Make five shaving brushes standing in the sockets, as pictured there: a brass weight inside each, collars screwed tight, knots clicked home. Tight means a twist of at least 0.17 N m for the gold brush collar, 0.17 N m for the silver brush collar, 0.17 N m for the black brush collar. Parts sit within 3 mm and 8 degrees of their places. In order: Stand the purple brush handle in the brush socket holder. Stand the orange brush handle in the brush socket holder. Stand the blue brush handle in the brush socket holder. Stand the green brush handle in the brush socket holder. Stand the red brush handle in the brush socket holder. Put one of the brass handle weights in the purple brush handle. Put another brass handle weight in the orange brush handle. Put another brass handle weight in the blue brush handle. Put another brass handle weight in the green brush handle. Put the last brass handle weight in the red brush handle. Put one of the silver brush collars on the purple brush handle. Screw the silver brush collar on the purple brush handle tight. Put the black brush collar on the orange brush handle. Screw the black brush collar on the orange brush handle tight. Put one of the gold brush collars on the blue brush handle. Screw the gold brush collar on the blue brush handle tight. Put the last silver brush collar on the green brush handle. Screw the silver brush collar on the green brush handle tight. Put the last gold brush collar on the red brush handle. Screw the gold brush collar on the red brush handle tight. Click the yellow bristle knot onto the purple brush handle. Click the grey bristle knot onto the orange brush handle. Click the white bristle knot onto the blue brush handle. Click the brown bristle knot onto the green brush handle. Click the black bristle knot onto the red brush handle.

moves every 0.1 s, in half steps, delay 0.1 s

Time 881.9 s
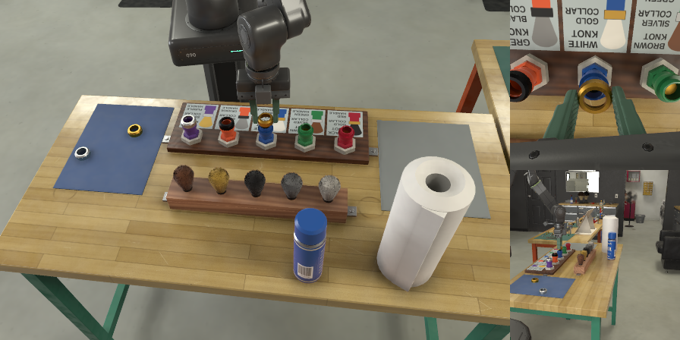C550 R493681435500600500600500498035e488543482

hold
R497510503
R498518504
R500518503
R498514501500508500500
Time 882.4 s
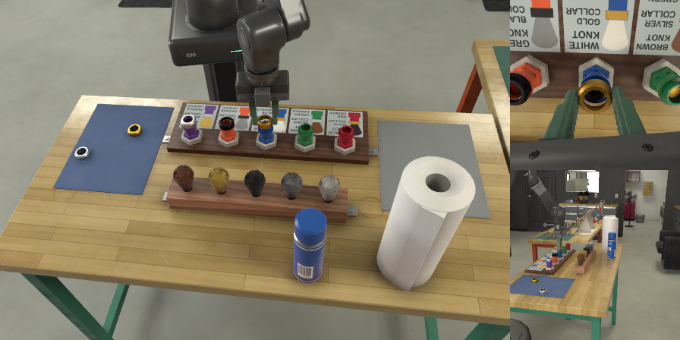C550 R493684435500600500600500498035e489545480

R498508501500544500500
R497504503500582500500
R498504501500600500500
R498504501500604500500
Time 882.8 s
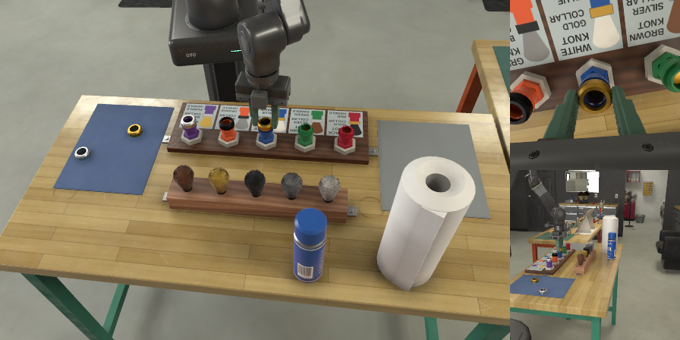C550 R493685435500600500594500466035e489545479

R500504503500606500500
R500504503500606500500
R498504501500604500500
R498504501500604500500
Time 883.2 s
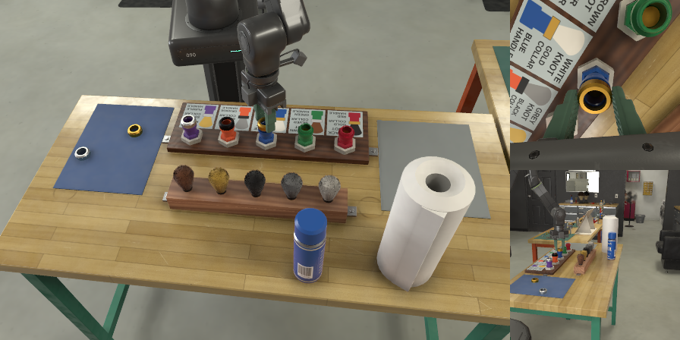C550 R493685435500600500542500409035e489545479

R498504501500606500500
R498504501500606500500
R498504501500606500500
R498504501500604500500
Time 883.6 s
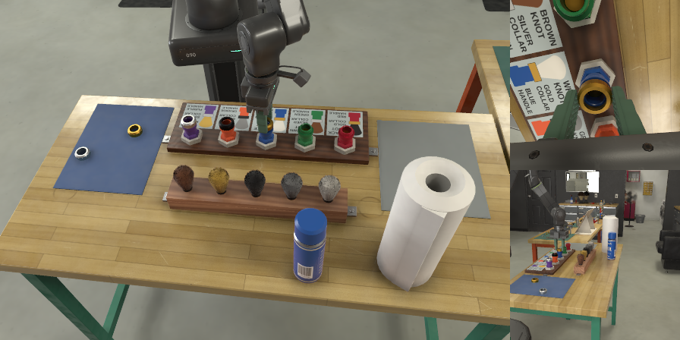C550 R493685435500600500456500410035e489545479

R498504501500604500500
R497504503500606500500
R497504503500606500500
R497504503500604500500
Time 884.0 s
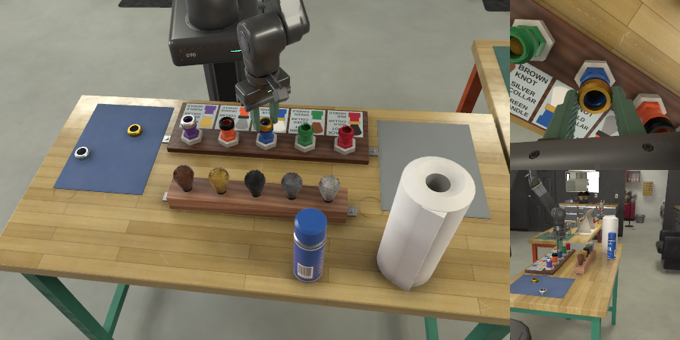C550 R493685435500600500405500469035e489545479

R498504501500604500500
R498504501500606500500
R497504503500606500500
R497504503500604500500
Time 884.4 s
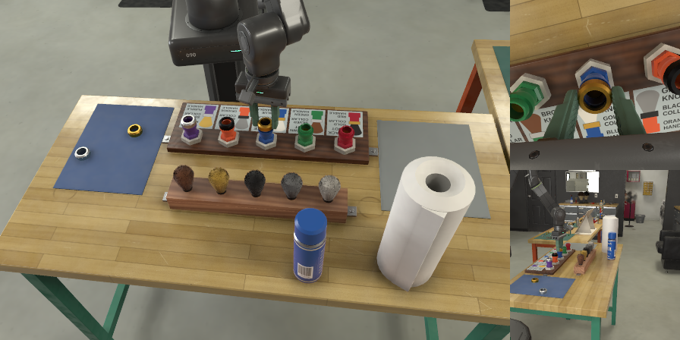C550 R493685435500600500411500546035e489545479

R497504503500604500500
R497504503500606500500
R497504503500606500500
R497504503500606500500
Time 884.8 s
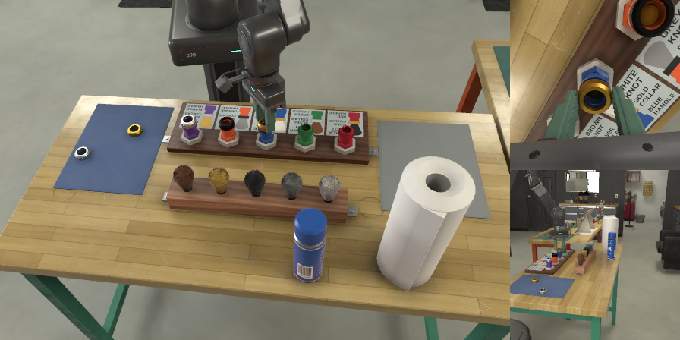C550 R493685435500600500461500592035e489545479

R497504503500604500500
R497504503500604500500
R497504503500606500500
R497504503500598500510
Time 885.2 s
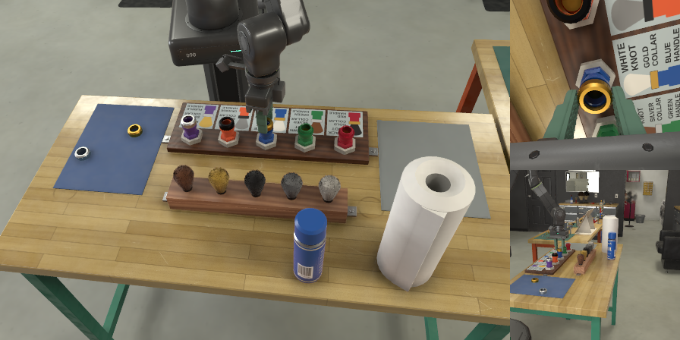C550 R493685435500600500538500593035e489545479

R497504503500560500500
R497504503500522500500
hold
R500500503500494500500
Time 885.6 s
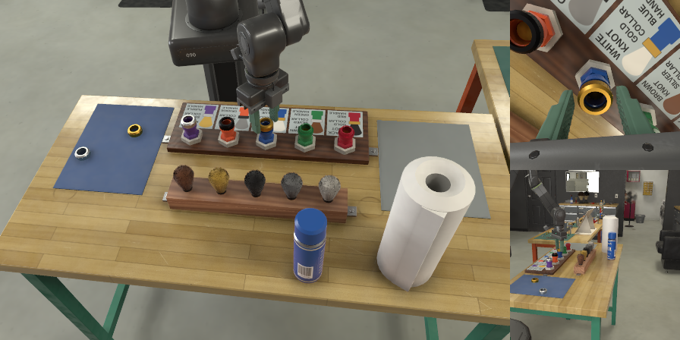C550 R493686435500600500576500565045e489546479

R500498503500454500500
R498498501500414500500
R498498501500396500500
R498498501500392500500
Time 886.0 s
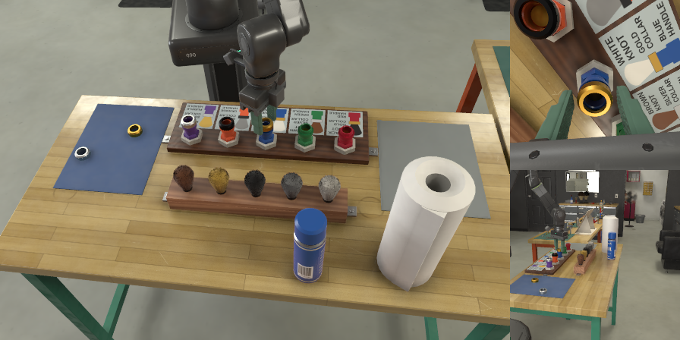C550 R493686435500600500541500591045e489546479

R500498503499392498500
R500498503499392498500
R498498501500392500500
R498500501500392500500
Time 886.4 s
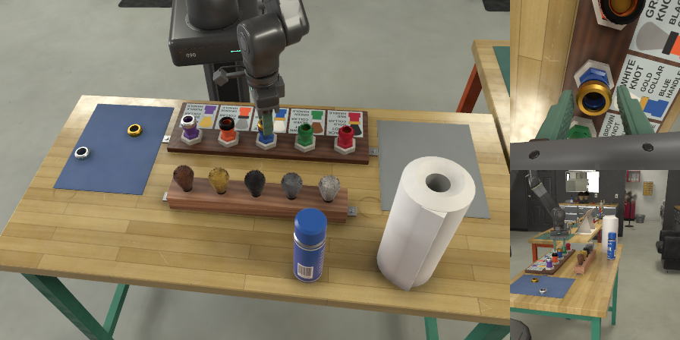C550 R493686435500600500460500592045e489545479

R498500501500392500500
R498498501500394500500
R498498501500394500500
R500498503500392500500
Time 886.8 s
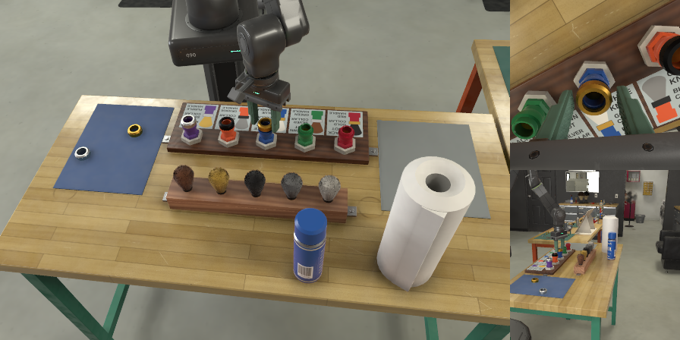C550 R493686435500600500410500543045e489546479

R500498503500392500500
R498498501500392500500
R498498501500392500500
R498500501500392500500
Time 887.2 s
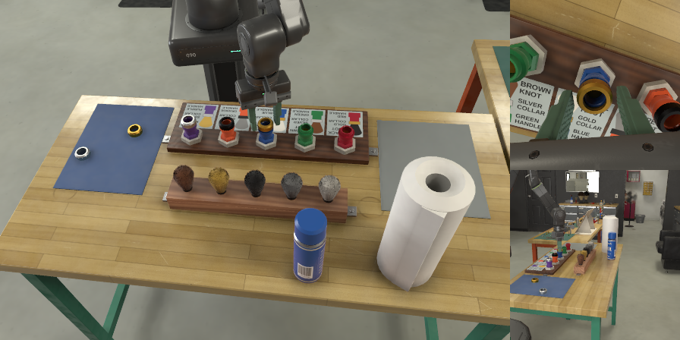C550 R493686435500600501407500463045e489546479

R500500500499392498500
R500498500499392498500
R498498501500392500500
R498498504498392501500
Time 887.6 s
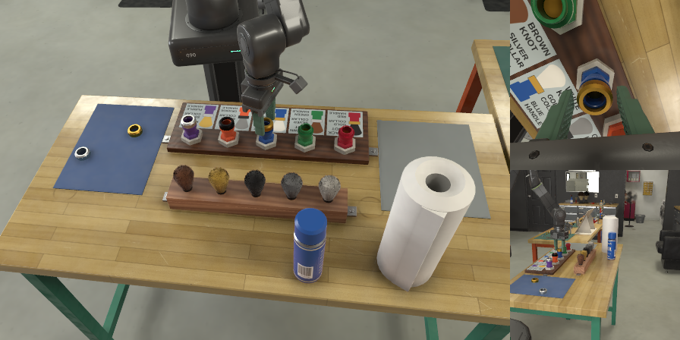C550 R493686435500600500474500403045e489546479

R500498503500394500500
R498498501500394500500
R498498501500392500500
R498498501500392500500
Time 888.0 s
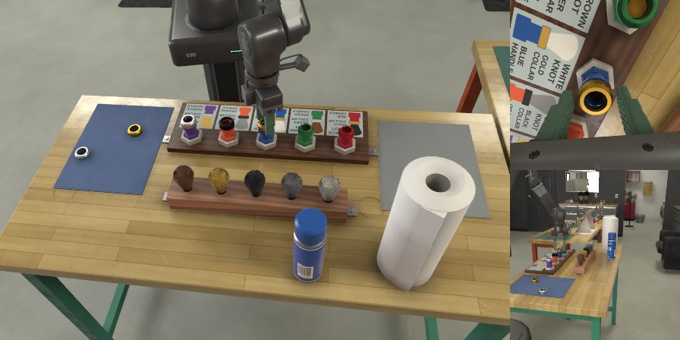C550 R493686435500600500553501415045e489546479

R498498501499392498500
R498500501499392498500
R500498503500392500500
R500498503500400500484
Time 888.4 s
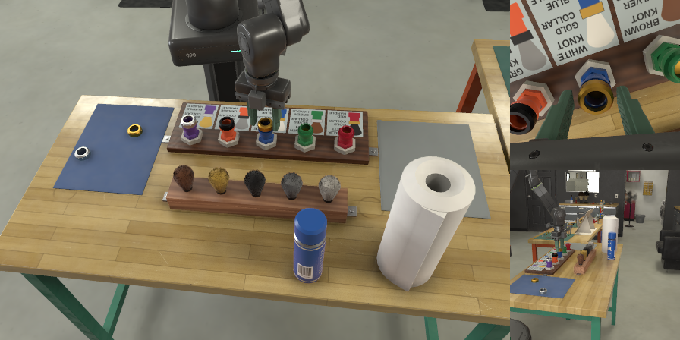C550 R493686435500600500596500472045e489545479

R498498501500436500500
R498500501500474500500
R498500501500492500500
hold
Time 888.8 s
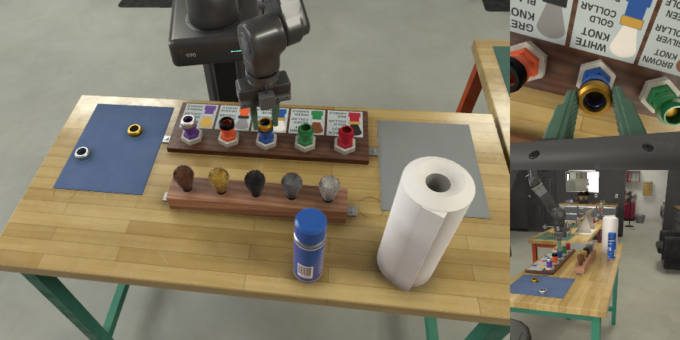C550 R493686435500600500598500522035e489545479

hold
R500498503499500498492
hold
hold
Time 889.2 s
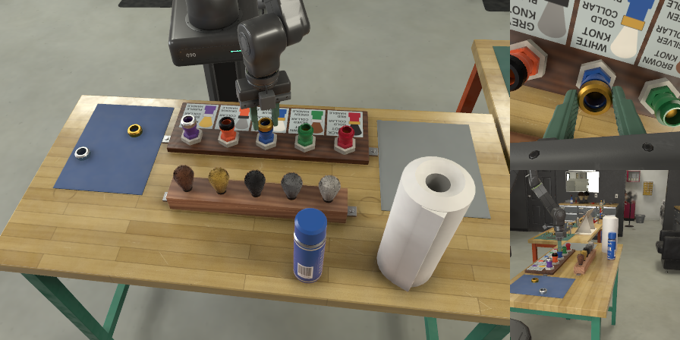C550 R493686435500600500597500523035e489545479

R498500501
hold
R498500501500508500500
R498500501500546500500
R498500501500588500500
R498500501500606500500
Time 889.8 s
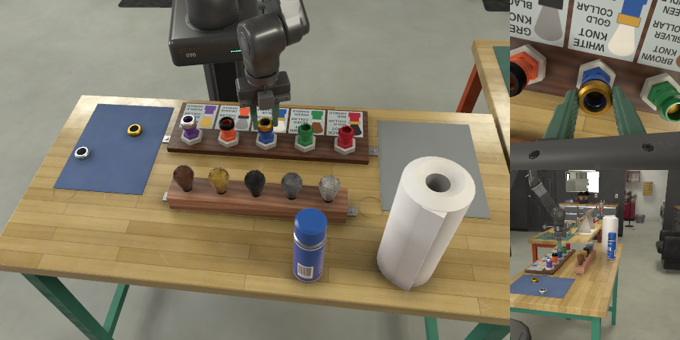C550 R493686435500600500600500498035e489545479

R498500501500608500500
R498500501500608500500
R498500501500608500500
R498500501498608501500
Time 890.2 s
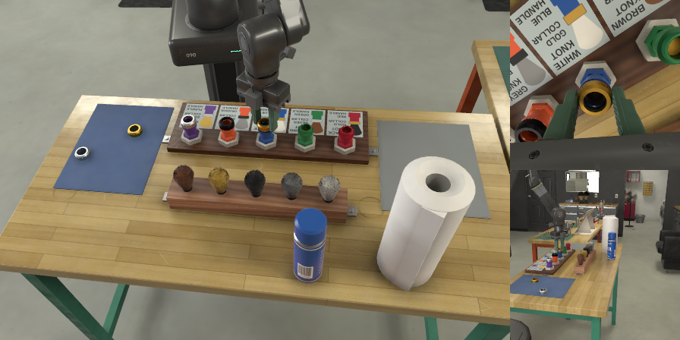C550 R493686435500600501567500425035e489545479

R498500501498608501500
R498500501500608500500
R498500501500608500500
R498500501500608500500
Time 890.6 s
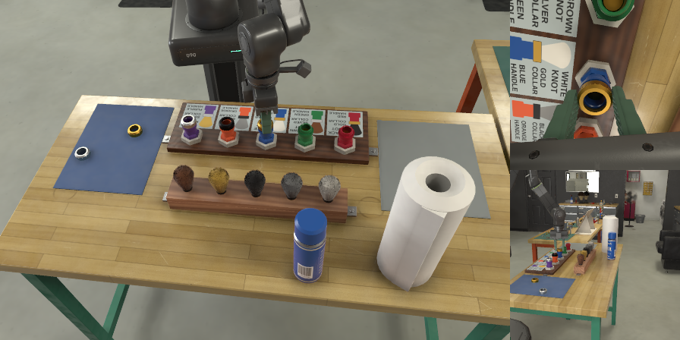C550 R493686435500600500501500400035e489545479

R497500503500608500500
R497500503500608500500
R497500503501608502500
R497500503501610502500
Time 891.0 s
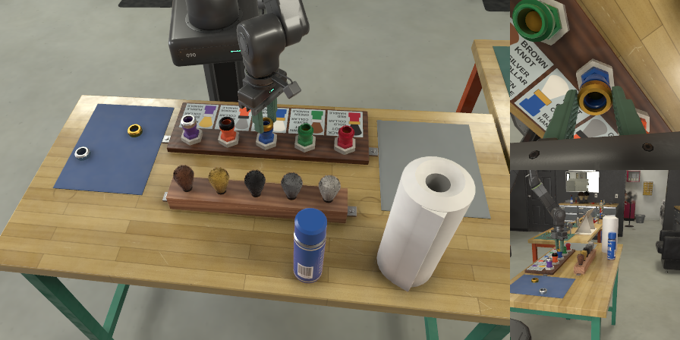C550 R494686435501600500420501440035e489545479

R497500503501610502500
R497500503501608502500
R497500503501608502500
R497500503501608502500
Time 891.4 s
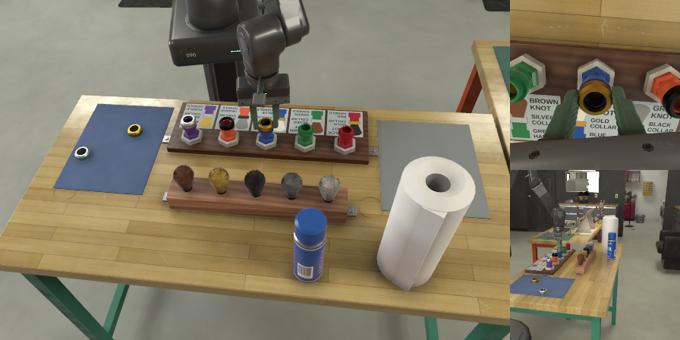C550 R494686435501600500402501519035e489546479

R497500503501608502500
R498500504501608502500
R498500504501608502500
R498500504500608500500
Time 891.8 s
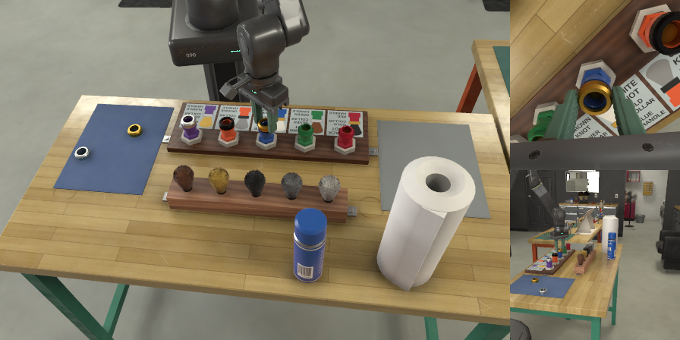C550 R493686435501600500447500585035e489546479

R498500504500608500500
R498500504501608502500
R498498504503610500500
R498500504502610499500
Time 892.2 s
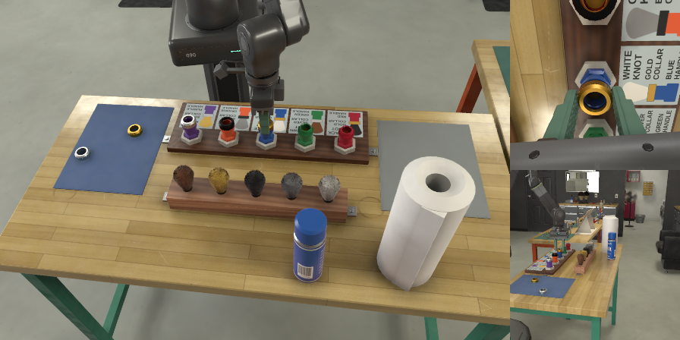C550 R493686435500600499516501599035e489546479

R498500504500600500510
R500500503500562500500
R498498501502522499500
hold
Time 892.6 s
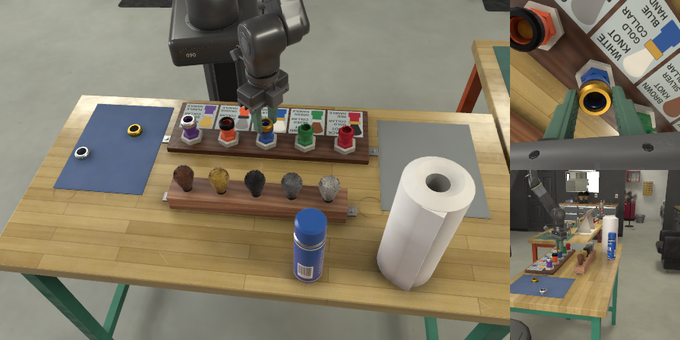C550 R493686435500600499575501566035e489545479

R498500501500492500500
R500500503500454500500
R500498503500414500500
R498498501500396500500
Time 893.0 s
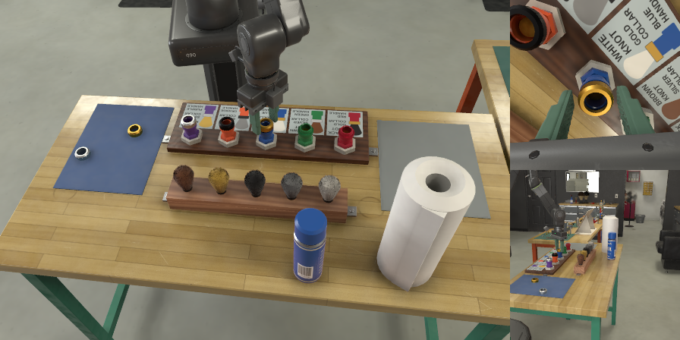C550 R493686435500600500558500581045e489546479

R498498501500392500500
R498498501500392500500
R500498503500392500500
R500498503500392500500
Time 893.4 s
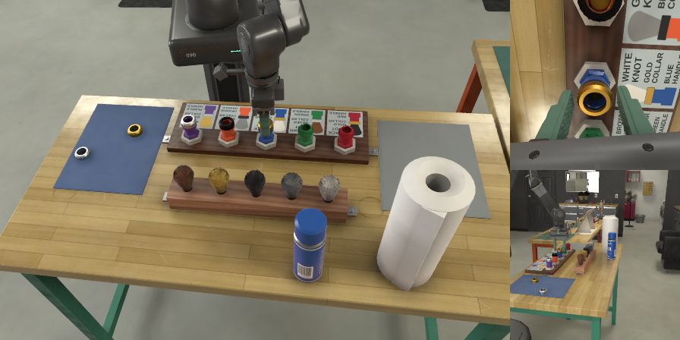C550 R493686435500600500490500600045e489546479

R498498501500392500500
R498500501500392500500
R498500501500392500500
R500498503500392500500
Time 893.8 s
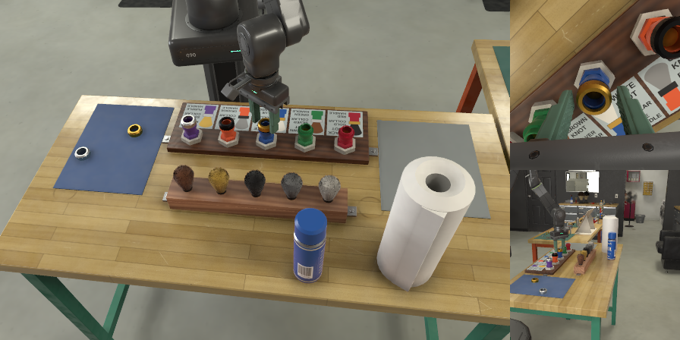C550 R493686435500600500415500552045e489546479

R498498501500392500500
R498498501500392500500
R498498501500394500500
R500498503500394500500
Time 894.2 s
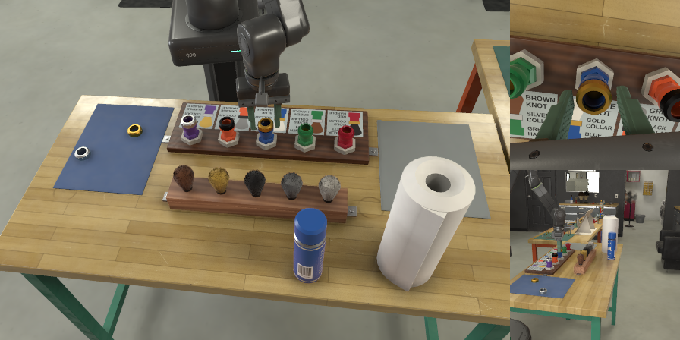C550 R493686435500600500404500472045e489546479

R500500503500392500500
R498500501500392500500
R498498501500392500500
R498498501500392500500
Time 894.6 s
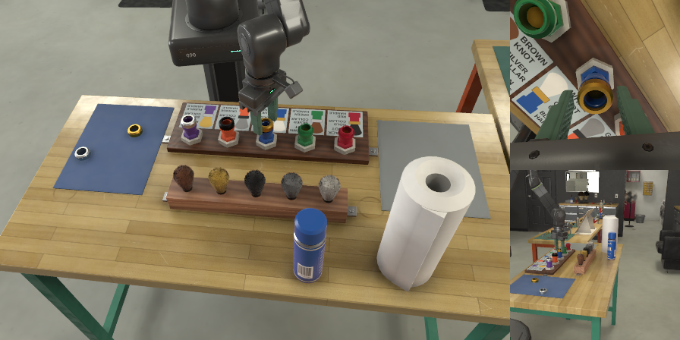C550 R493686435500600501455500411045e489546479

R498498501499392498500
R498498501499392498500
R498498501500392500500
R500500503500392500500
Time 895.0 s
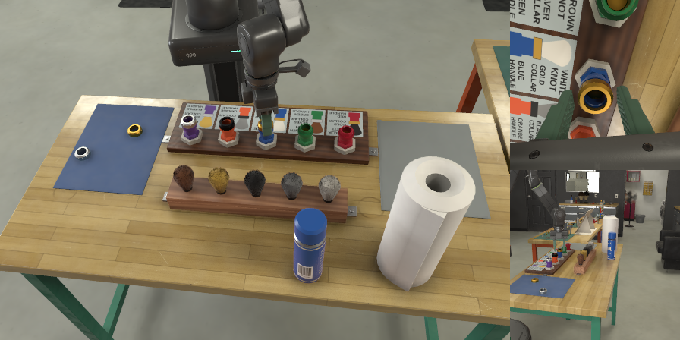C550 R493686435500600500535500406045e489546479

R500500503500394500500
R498498501500394500500
R498498501500392500500
R498498501499392498500
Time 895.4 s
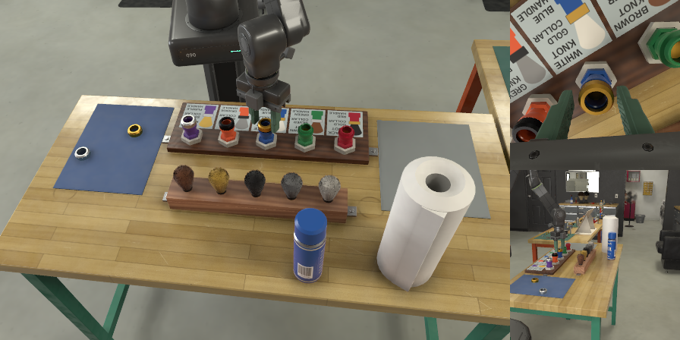C550 R493686435500600501592501462045e489546479

R498498501499400498484
R498498501500434500500
R500498503500472500500
hold
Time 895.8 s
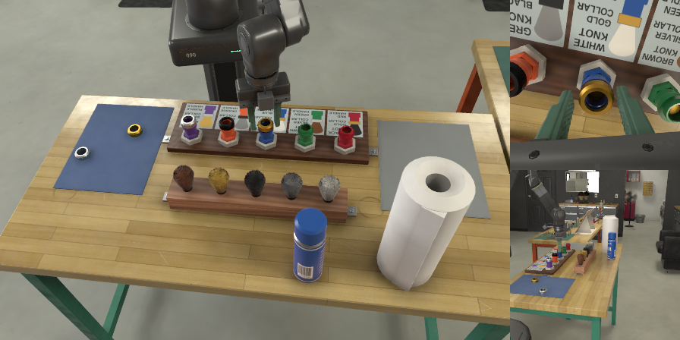C550 R493686435500600500598500521045e489546479

hold
R498500501
hold
R498500501500500500492
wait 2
R498500501500546500500
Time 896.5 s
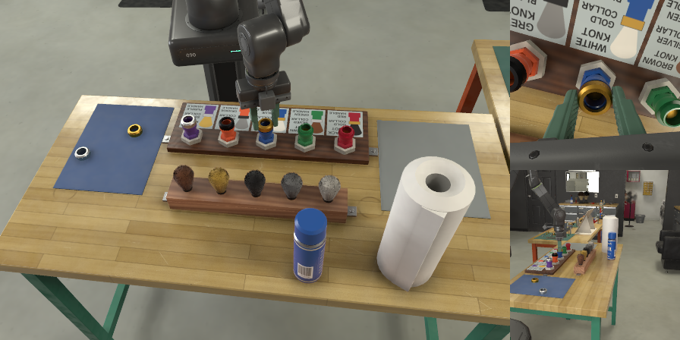C550 R493686435500600500598500522035e489546479

R498500501500592500500
R498500501500606500500
R498500501498608501500
R498500501498608501500
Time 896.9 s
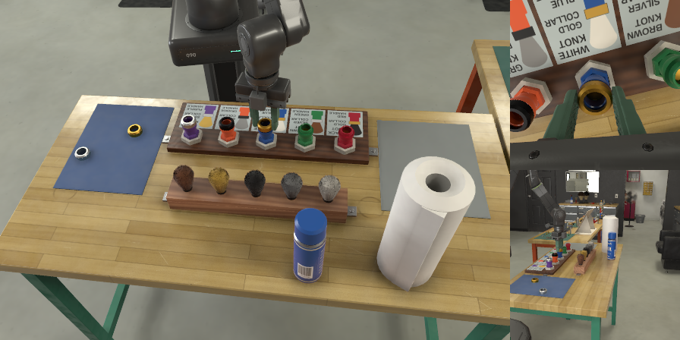C550 R493686435500600500591500459035e489546479

R498500501500608500500
R498500501500610500500
R497500503500610500500
R497500503500608500500
